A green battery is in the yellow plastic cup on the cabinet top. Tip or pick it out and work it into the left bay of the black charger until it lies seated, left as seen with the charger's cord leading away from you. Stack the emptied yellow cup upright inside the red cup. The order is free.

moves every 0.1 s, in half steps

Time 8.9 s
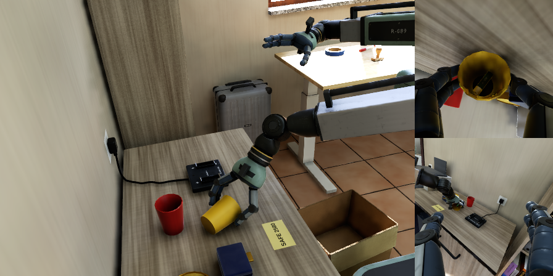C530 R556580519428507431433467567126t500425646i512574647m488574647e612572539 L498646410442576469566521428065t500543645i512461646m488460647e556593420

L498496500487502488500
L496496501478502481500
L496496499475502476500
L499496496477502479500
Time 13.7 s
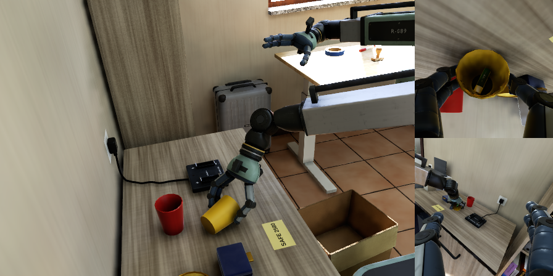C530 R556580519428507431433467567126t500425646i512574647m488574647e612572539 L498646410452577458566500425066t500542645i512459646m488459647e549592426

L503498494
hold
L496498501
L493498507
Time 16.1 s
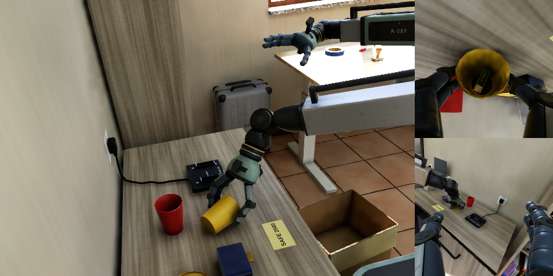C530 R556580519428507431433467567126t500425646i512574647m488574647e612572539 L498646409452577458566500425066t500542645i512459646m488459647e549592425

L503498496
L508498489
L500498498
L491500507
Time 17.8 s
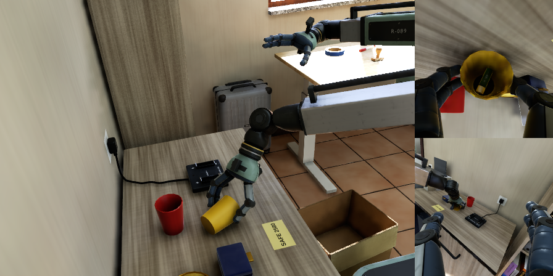C530 R556580519428507431433467567126t500425646i512574647m488574647e612572539 L498646410452577458566500425066t500542645i512459646m488459647e549592427

L503498494
L493498505
L495498503
L507498491
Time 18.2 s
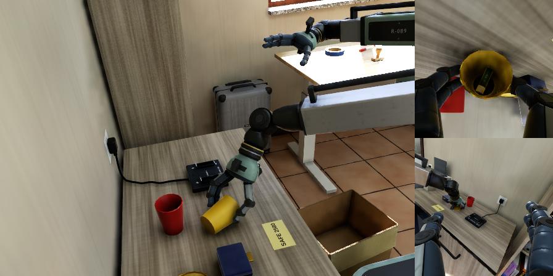C530 R556580519428507431433467567126t500425646i512574647m488574647e612572539 L498646410452577458566500425066t500542645i512459646m488459647e549592427

L503498494
L493498505
L496500501
L507500491
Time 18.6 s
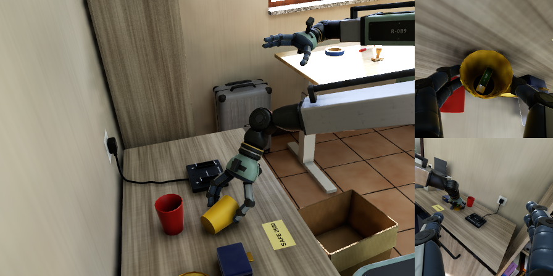C530 R556580519428507431433467567126t500425646i512574647m488574647e612572539 L497646410452577458566500425066t500542645i512459646m488459647e549592427

L505500495
L493498507
L496498501
L507498491
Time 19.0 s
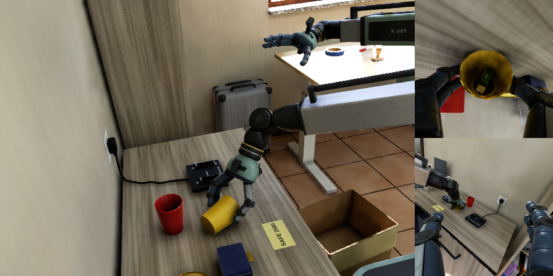C530 R556580519428507431433467567126t500425646i512574647m488574647e612572539 L497646411452577458566500425066t500542645i512459646m488459647e549592427

L503498494
L493498507
L496498501
L507498491
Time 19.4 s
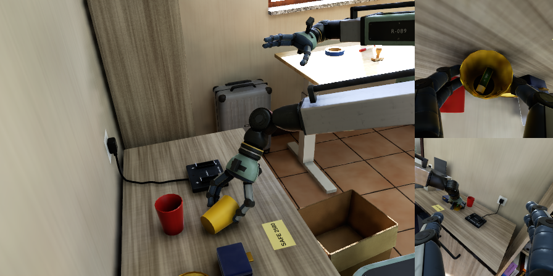C530 R556580519428507431433467567126t500425646i512574647m488574647e612572539 L497646411452577458566500425066t500542645i512459646m488459647e549592427

L503498494
L493500507
L496500501
L507498491
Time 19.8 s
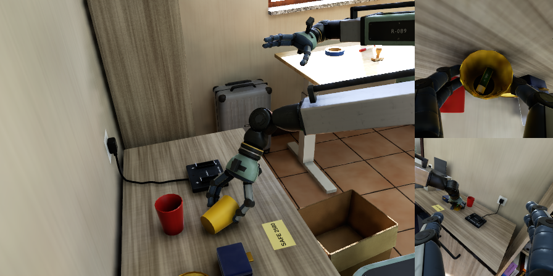C530 R556580519428507431433467567126t500425646i512574647m488574647e612572539 L497646411452577458566500425066t500542645i512459646m488459647e549592427

L503498494
L493498507
L496500501
L507498491
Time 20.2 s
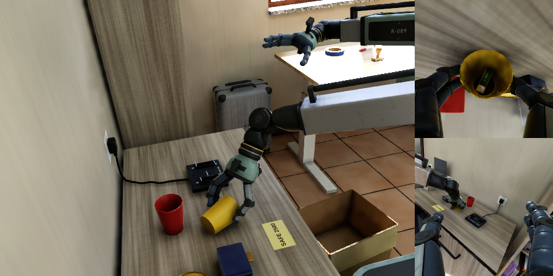C530 R556580519428507431433467567126t500425646i512574647m488574647e612572539 L497646411452577458566500425066t500542645i512459646m488459647e549592427

L505498495
L493498505
L496500501
L507498491
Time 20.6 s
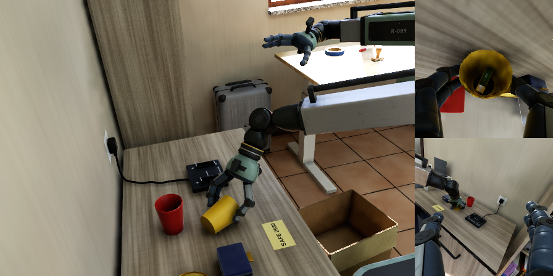C530 R556580519428507431433467567126t500425646i512574647m488574647e612572539 L497646410452577458566500425066t500542645i512459646m488459647e549592426

L503498494
L493498507
L496500501
L507500491
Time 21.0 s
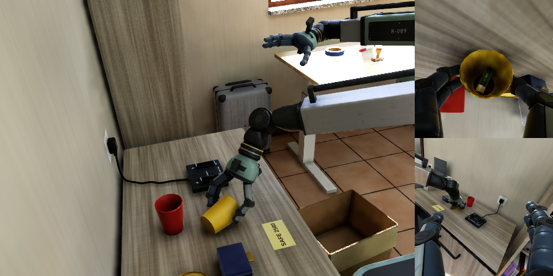C530 R556580519428507431433467567126t500425646i512574647m488574647e612572539 L497646410452577458566500425066t500542645i512459646m488459647e549592427

L503498494
L493498505
L496498501
L507498491
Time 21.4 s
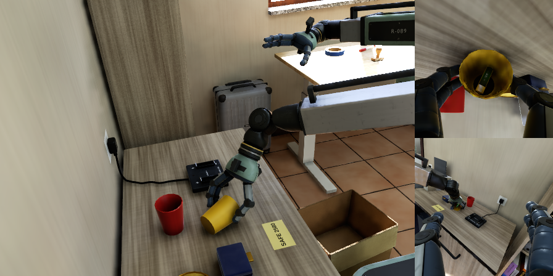C530 R556580519428507431433467567126t500425646i512574647m488574647e612572539 L497646410452577458566500425066t500542645i512459646m488459647e549592426

L505498495
L493498507
L496500501
L507500491
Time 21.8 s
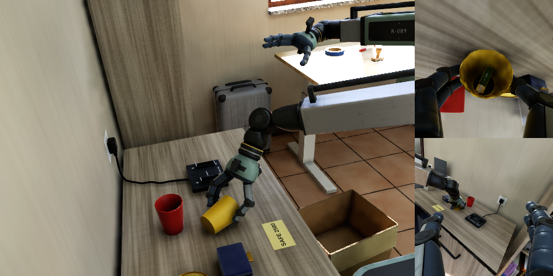C530 R556580519428507431433467567126t500425646i512574647m488574647e612572539 L497646410452577458566500425066t500542645i512459646m488459647e549592426

L503498494
L493498507
L496498501
L507500491
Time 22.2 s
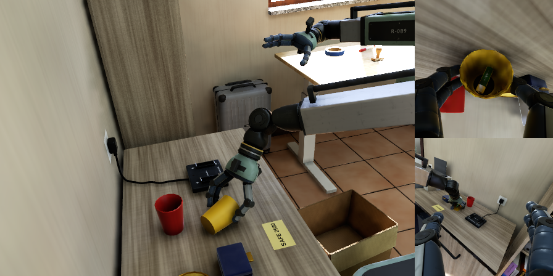C530 R556580519428507431433467567126t500425646i512574647m488574647e612572539 L497646410452577458566500425066t500542645i512459646m488459647e548592426

L503498494
L493498505
L496498501
L507498491
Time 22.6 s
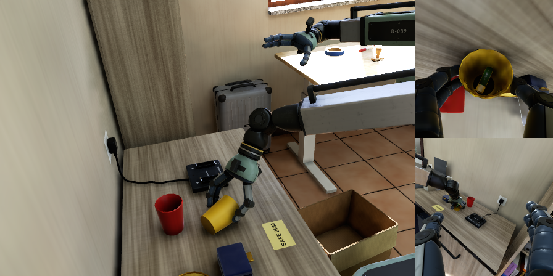C530 R556580519428507431433467567126t500425646i512574647m488574647e612572539 L497646410452577458566500425066t500542645i512459646m488459647e548592426

L505498495
L493500507
L496500501
L507500491
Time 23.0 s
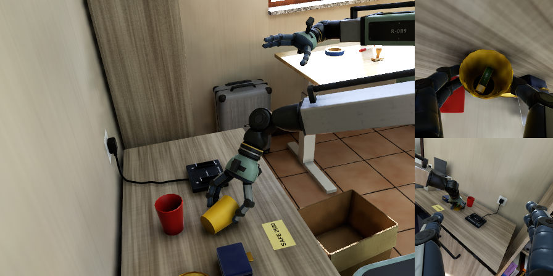C530 R556580519428507431433467567126t500425646i512574647m488574647e612572539 L497646410452577458566500425066t500542645i512459646m488459647e548592426

L503498494
L493498507
L496498501
L507498491
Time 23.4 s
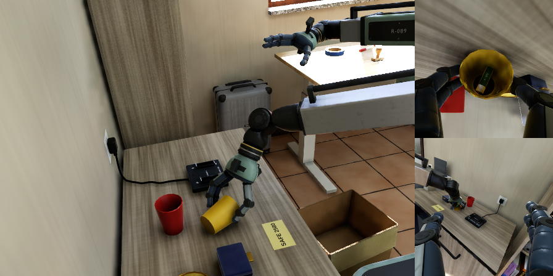C530 R556580519428507431433467567126t500425646i512574647m488574647e612572539 L497646410452577458566500425066t500542645i512459646m488459647e548592426

L505498495
L493498505
L496498501
L507498491
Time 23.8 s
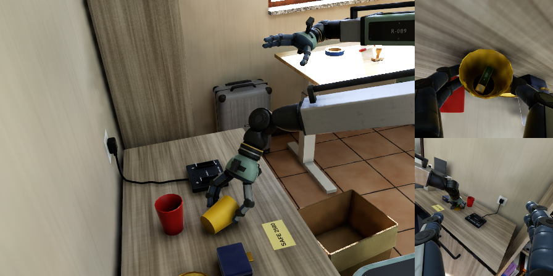C530 R556580519428507431433467567126t500425646i512574647m488574647e612572539 L497646410452577458566500425066t500542645i512459646m488459647e548592426

L503500494
L493500507
L496500501
L507498491
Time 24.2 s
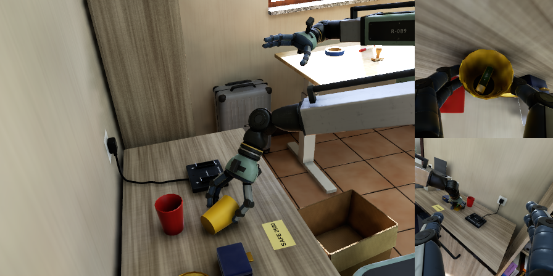C530 R556580519428507431433467567126t500425646i512574647m488574647e612572539 L497646410452577458566500425066t500542645i512459646m488459647e548592426

L503498494
L493498507
L496498501
L507498491
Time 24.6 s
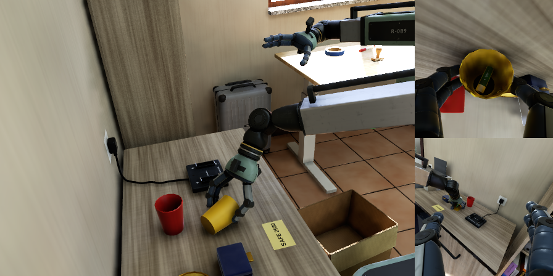C530 R556580519428507431433467567126t500425646i512574647m488574647e612572539 L497646410452577458566500425066t500542645i512459646m488459647e548592426

L505498495
L493500507
L494500503
L505498493
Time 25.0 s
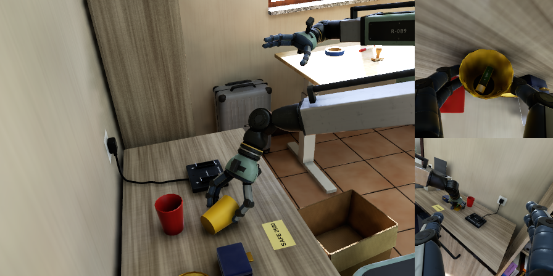C530 R556580519428507431433467567126t500425646i512574647m488574647e612572539 L497646410452577458566500425066t500542645i512459646m488459647e548592426

L508498489
L503498494
L498498502
hold
